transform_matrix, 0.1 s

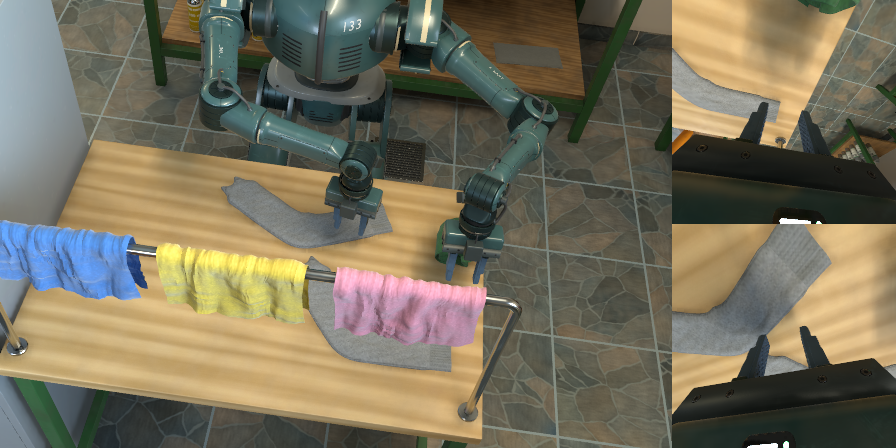R 436 115 870, 0 0 -100, 20 98 0, 44. L 566 352 929, 22 0 -98, -2 100 0, 43. Base. Camera 1476 117 2210, -61 -2 -79, -12 99 7
right matrix: -0.979 0.202 0.002 0.436 0.202 0.979 0.003 0.115 -0.002 0.004 -1.000 0.870; gripper: 0.044
left matrix: -0.975 -0.025 0.222 0.566 -0.024 1.000 0.004 0.352 -0.222 -0.002 -0.975 0.929; gripper: 0.043
base: 0.000 0.000 0.000

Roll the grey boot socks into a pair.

right matrix: -0.942 0.337 0.003 0.453 0.337 0.942 0.003 0.104 -0.002 0.004 -1.000 0.871
left matrix: -0.971 -0.016 0.239 0.590 -0.016 1.000 0.002 0.345 -0.239 -0.002 -0.971 0.923
